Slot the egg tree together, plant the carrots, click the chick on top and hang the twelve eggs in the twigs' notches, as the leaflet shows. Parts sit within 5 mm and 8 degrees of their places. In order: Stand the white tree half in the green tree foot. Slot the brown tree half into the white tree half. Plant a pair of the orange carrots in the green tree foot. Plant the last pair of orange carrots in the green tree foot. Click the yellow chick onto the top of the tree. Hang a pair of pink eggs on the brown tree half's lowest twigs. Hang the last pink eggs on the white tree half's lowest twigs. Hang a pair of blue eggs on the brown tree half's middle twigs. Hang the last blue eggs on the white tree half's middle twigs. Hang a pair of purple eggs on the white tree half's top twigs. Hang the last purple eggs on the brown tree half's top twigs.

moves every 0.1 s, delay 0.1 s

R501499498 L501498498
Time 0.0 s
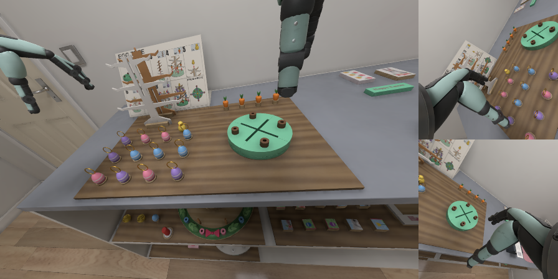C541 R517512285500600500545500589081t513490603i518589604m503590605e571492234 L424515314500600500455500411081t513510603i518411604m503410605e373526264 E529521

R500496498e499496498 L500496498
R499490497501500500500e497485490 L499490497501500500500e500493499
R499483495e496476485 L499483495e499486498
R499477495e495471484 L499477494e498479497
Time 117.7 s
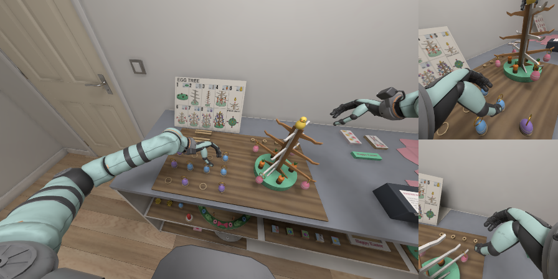C545 R606568345451584525544499590040t512513604i520566605m505566605e624573252 L498615337551578465441503420040t512487604i519434605m505434605e400587293 E510541

R457468497503500501500 L452503517500512499500
R451477498 L453508515501512500500
R448485498502500501500 L456513514502513502500
R446492499502500501500e488499521 L466522512504512506500
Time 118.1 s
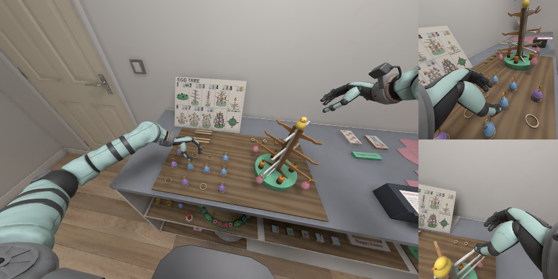C545 R585558345451582528545496589040t512513604i520566605m505566605e623568257 L478619344544579457427504432040t512487604i519434605m505434605e396586290 E510541

R446498499502501501500e485502523 L478528509506510509500
R446504499e484502523 L491528503505508509500
R446508498501501500500e482503523 L502522498504506506500
R448512496501502500500e479505523 L504512497502504503500
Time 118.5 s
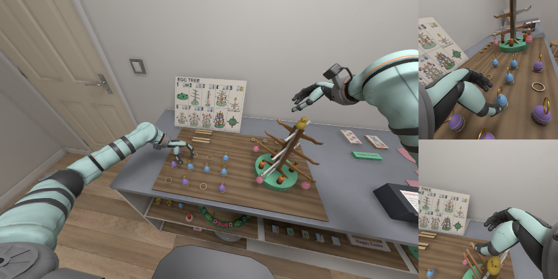C545 R561560345451582531547495588040t512513604i520566605m505566605e616568267 L472631346530586459418501442040t512487604i519434605m505434605e399588292 E510541

R450517495501502500500e477508522
R451523494500502500500e476512520 L500499498
R455527493499503500500e475515518
R460533492499503500500
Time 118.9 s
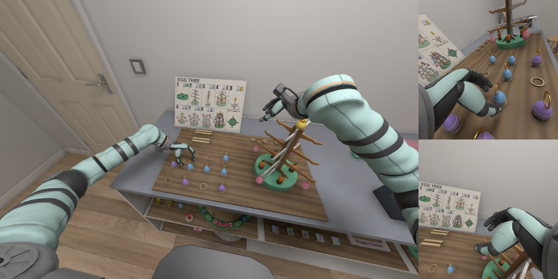C545 R540570343453582533550494586040t512513604i520566605m505566605e606573276 L473633346528586458417500444040t512487604i519434605m505434605e400589292 E510541

R465539490499503499500
R472542488498504499500 L501498499
R477545487497504499500
R481548487497504499500
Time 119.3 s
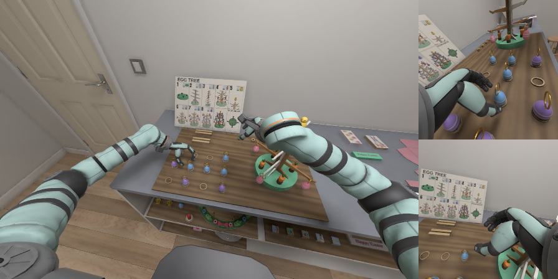C545 R527589339456583533555496583040t512513604i520566605m505566605e596583278 L473632346528586459418500443040t512487604i519434605m505434605e400589292 E510541

R485549487497504499500
R489550487497504499500e490525489
R491550488498505499500e492523488
R493551490498505499500e491522488
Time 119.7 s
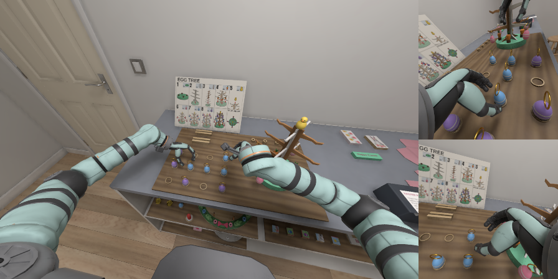C545 R521612334460585533561498579040t512513604i520566605m505566605e591595274 L473632346528586459418500443040t512487604i519434605m505434605e400589292 E510541

R493549492498504499500e491518489
R493540496498503500500e490516490
R494529500499502500500e488518489
R497516500e491513492
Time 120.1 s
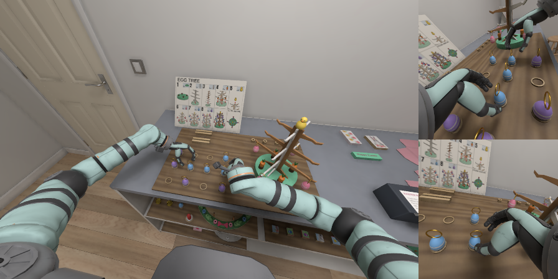C545 R518631333462587532565500576040t512513604i520566605m505566605e586604269 L473633346529586458418500443040t512487604i519434605m505434605e400589292 E510541

hold
hold
hold
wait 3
R502499499 L502498499
